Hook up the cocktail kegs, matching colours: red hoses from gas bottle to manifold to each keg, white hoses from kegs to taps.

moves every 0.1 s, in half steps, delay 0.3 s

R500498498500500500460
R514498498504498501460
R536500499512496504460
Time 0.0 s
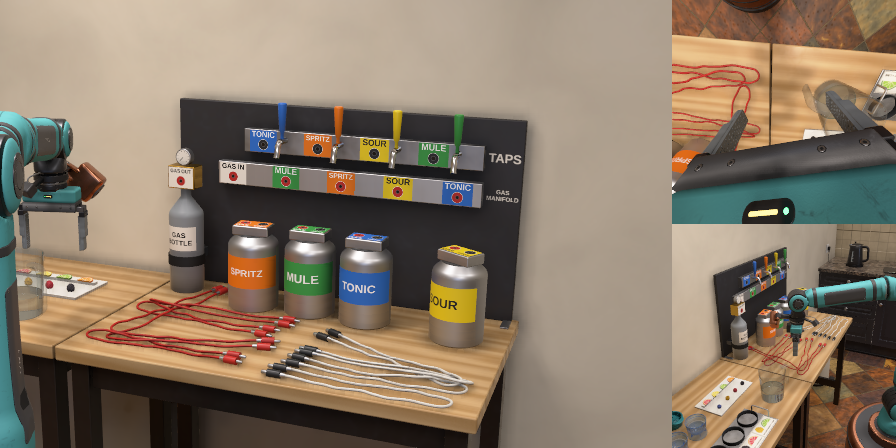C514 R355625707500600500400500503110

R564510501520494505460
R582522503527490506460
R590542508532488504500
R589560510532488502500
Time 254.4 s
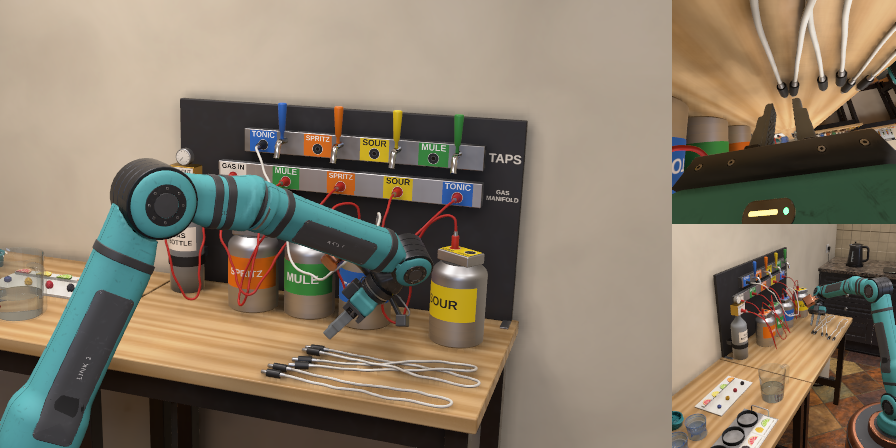C514 R502662686434574517474499403025

R498520498
R498514500
R501506506
R502502514
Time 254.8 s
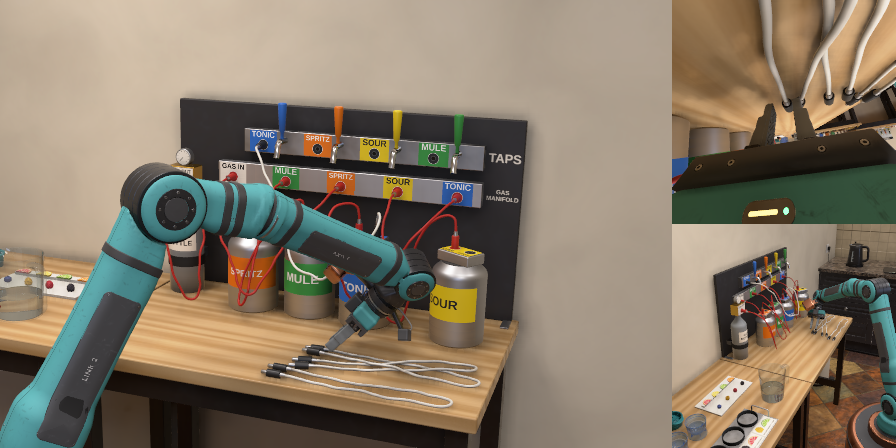C514 R503668687433573517475499403025

R501498520
R499498520
R500498516
R499498510
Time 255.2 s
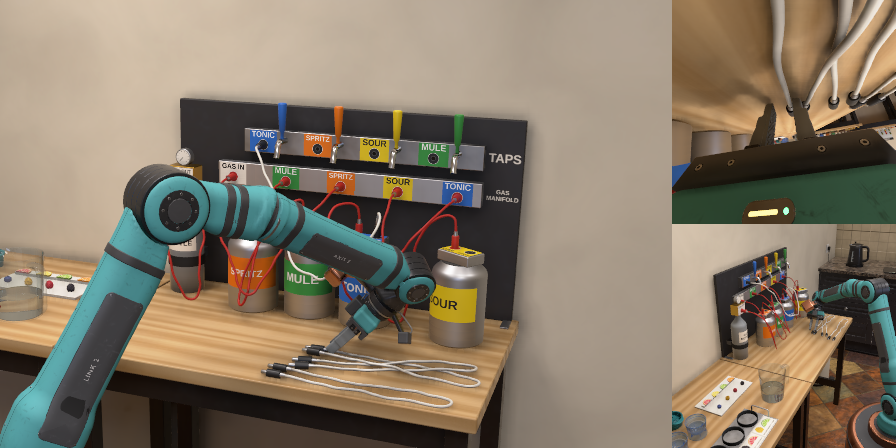C514 R503670689433573517475499403025

R496498499
R493498491
hold
hold
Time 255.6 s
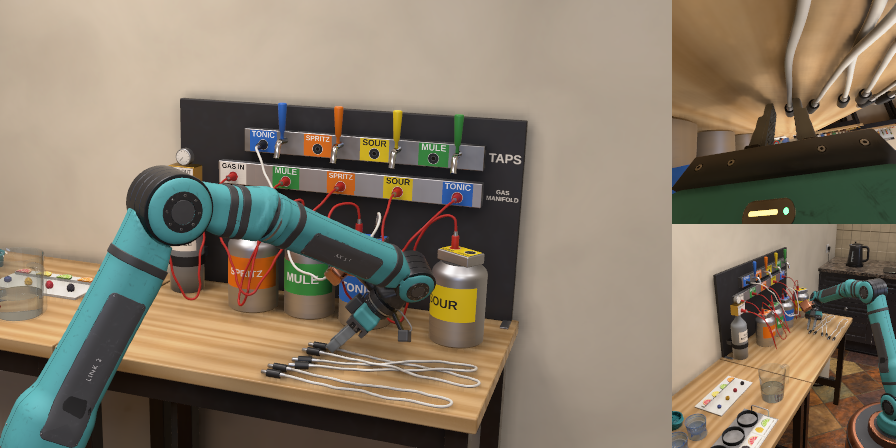C514 R503670692433573516475499403025

hold
hold
hold
R491498493502514500500
R481498489502524500500
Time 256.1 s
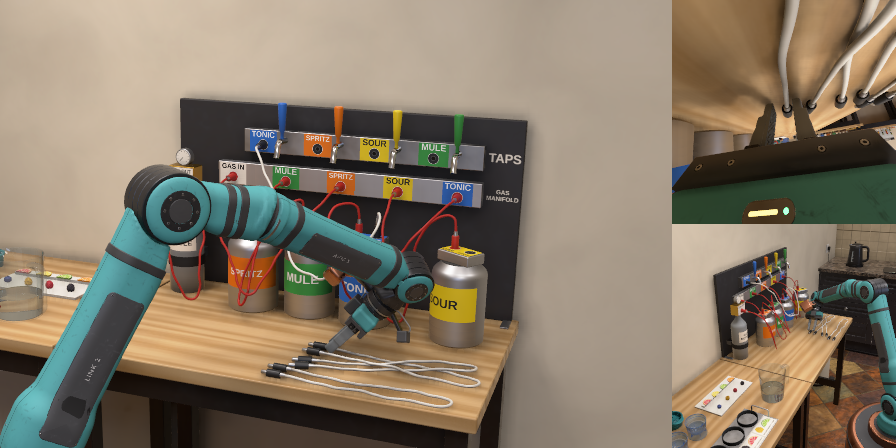C514 R502670691433573517475499403025

R475498492500522500500
R473498502
R477498509
R483498508
R488498502
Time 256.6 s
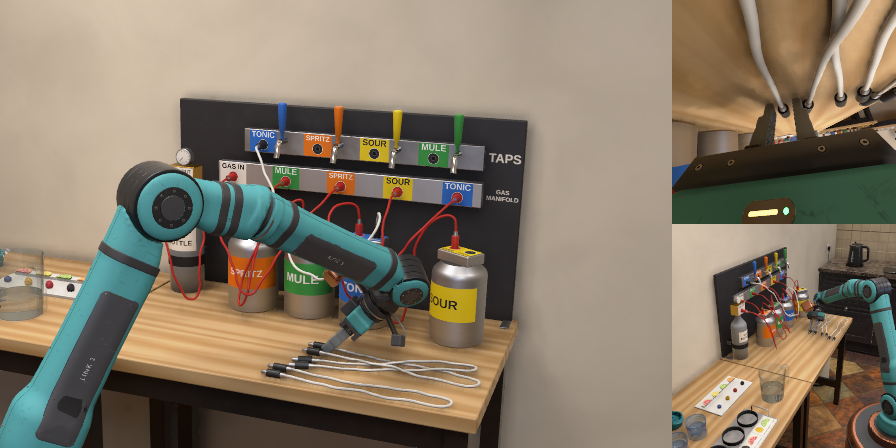C514 R500670689435572524465500406025

hold
hold
hold
R496498499500500500476
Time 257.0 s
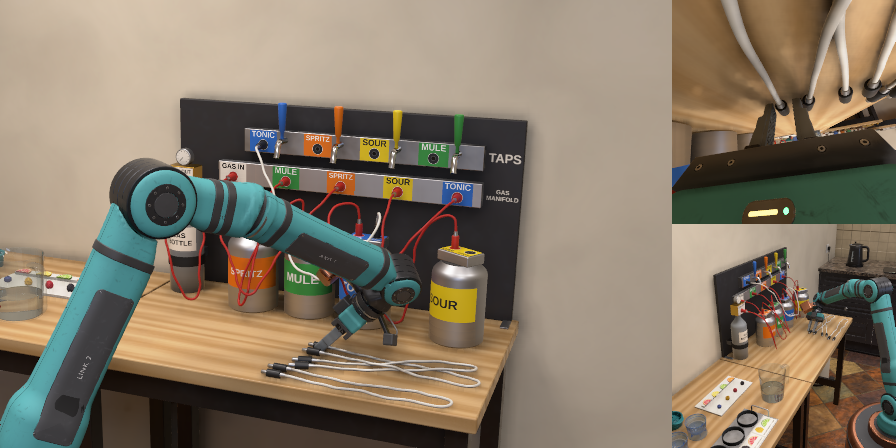C514 R497670691436573524464499407025

hold
hold
R498498498
hold
hold
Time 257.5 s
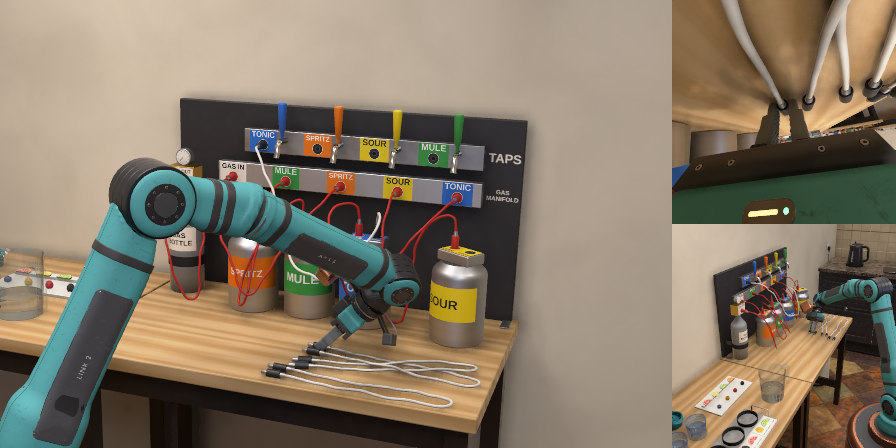C514 R497670691436573524464499407014

R498474498
R500446498500502500500
R505416497500506498500
R509400495502510498500
R515388494503516496500
R521382493503522496500
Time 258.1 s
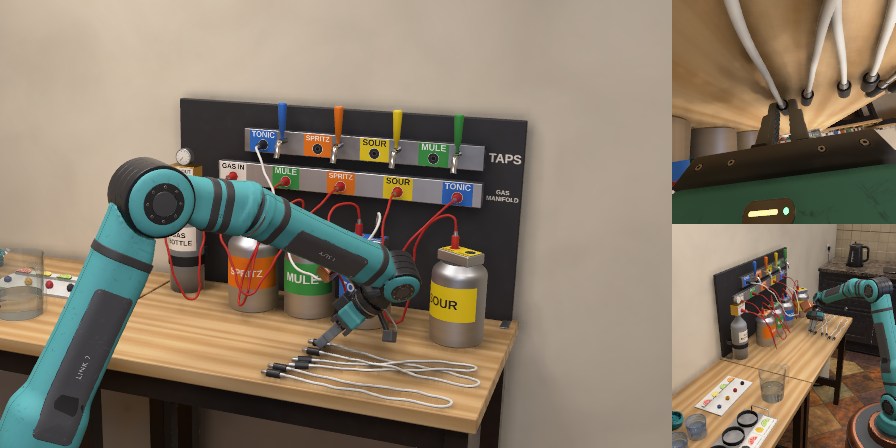C514 R497667691436573524464499407014

R525378491501526496500
R528378490501528496500
R530378488503530496500
R530380488503530496500
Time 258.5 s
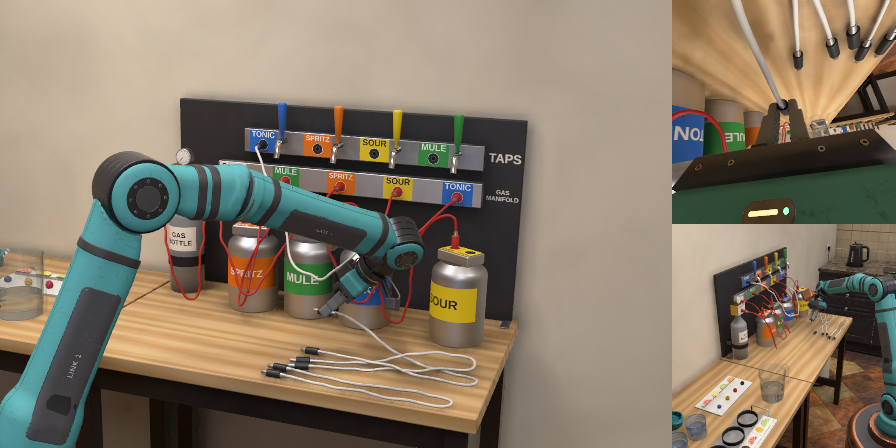C514 R500648690439573531455501411014

R532380488503532494500
R534380489503532494500
R536380489503534494500
R536380489503534496500
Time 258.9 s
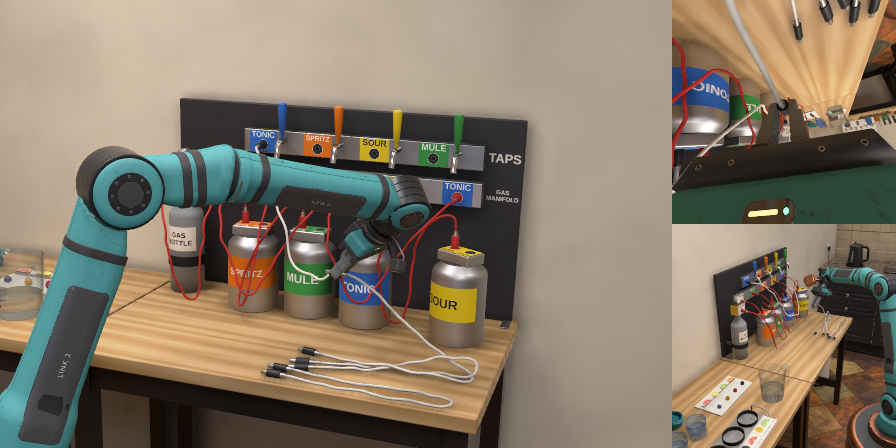C514 R505626688448574541440502420014

R536380491503536496500
R538380489505536495500
R538380491505536495500
R539380493505538495500
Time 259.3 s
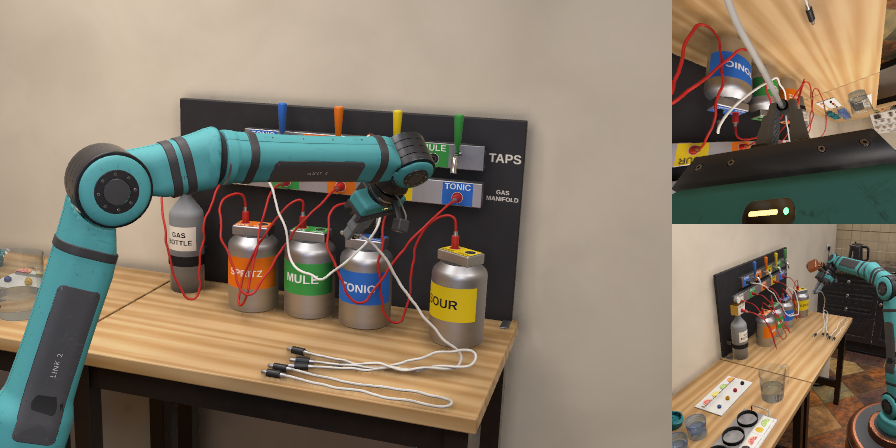C514 R512605687460575552425505434014

R543382496505540497500
R544384500505542497500
R546394506505542497500
R546406515505542497500
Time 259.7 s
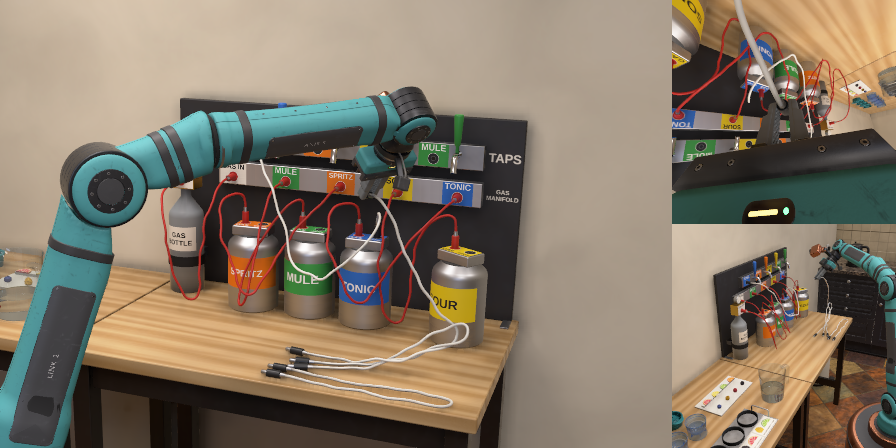C514 R519584685474575561412508453014

R549428527506542497500
R549450541506542499500
R550482563504542501500
R549510582502542502500
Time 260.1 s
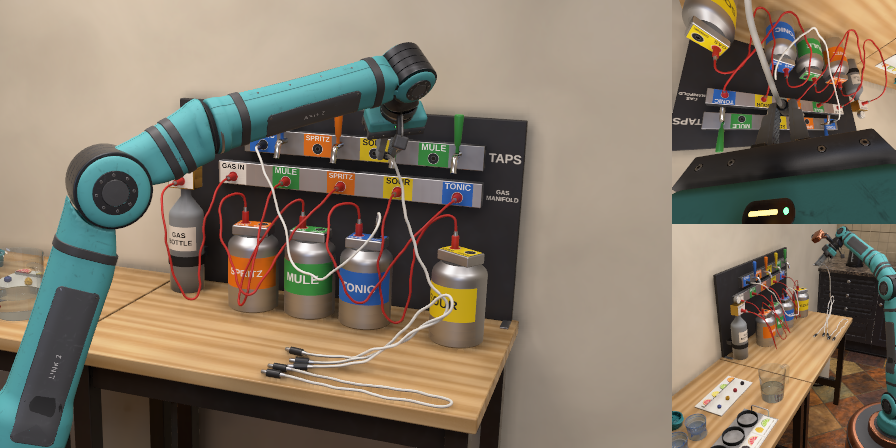C514 R527567686490574566404510475014

R547538595502538502500
R543550599501532504500
R539556598501528504500
R537558600501524504500
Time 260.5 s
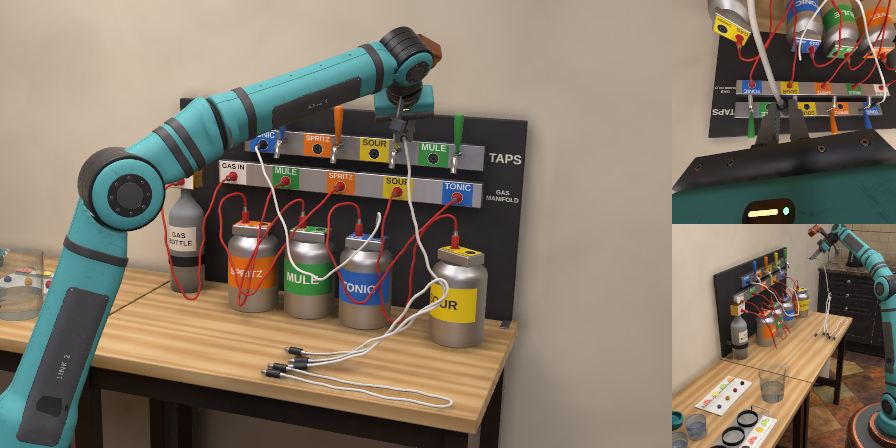C514 R538560697510572568401509504014

R535556600502522502500
R535550600502518502500
R531538595502514502500
R530526587
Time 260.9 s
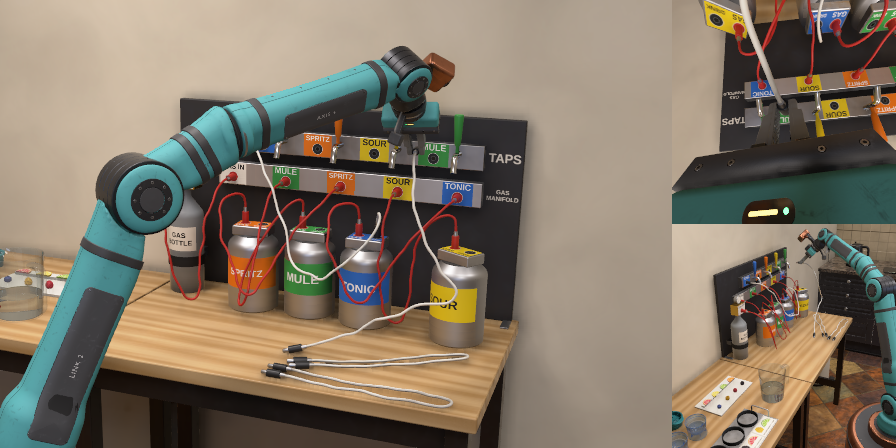C514 R546570715520573566403506523014

R522512574500504500500
R518502557
R507496535
R502494514
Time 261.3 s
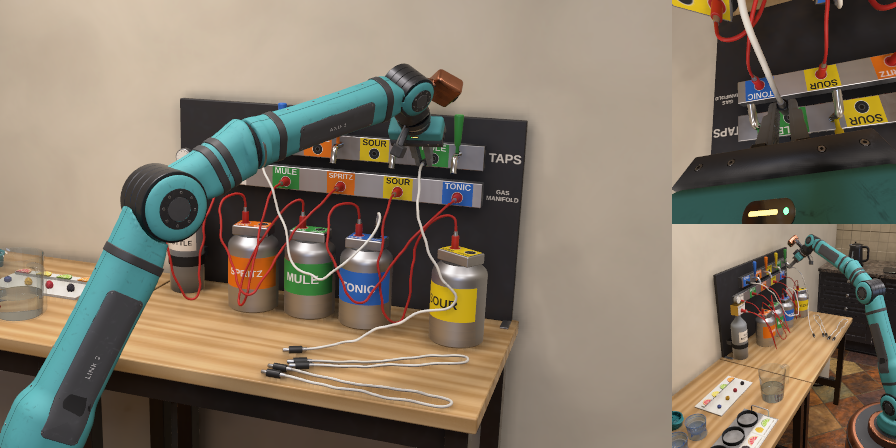C514 R552578733525573564405504532014

hold
hold
hold
hold
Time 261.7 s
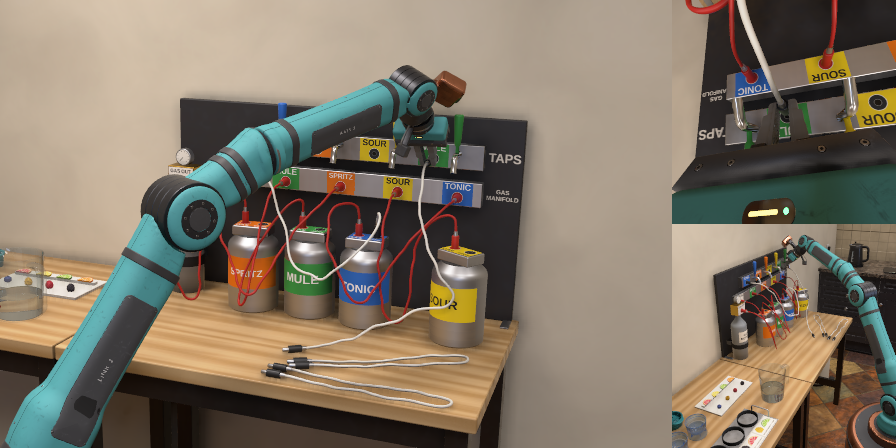C514 R555579741525573564406505532014

hold
R499496496
hold
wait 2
R500494500502500498500
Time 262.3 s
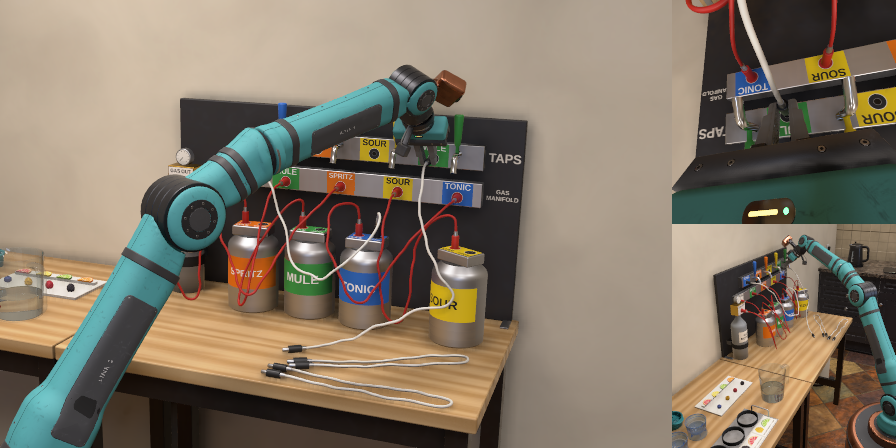C514 R555579741525573564405505532014

R499492504504498499500
R501494506
R501496508
R503496510
R502496512
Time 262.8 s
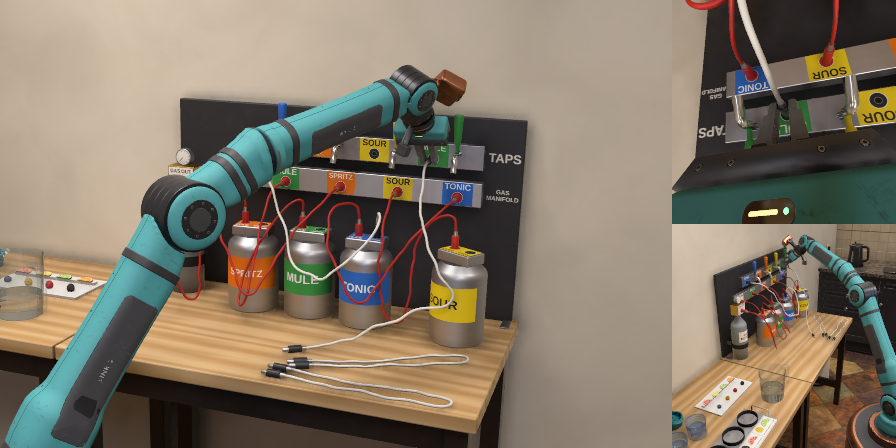C514 R555578741526572565405505532014

R502496514
R502500516502500498500
R503500523506500497500
R504502531510500497500
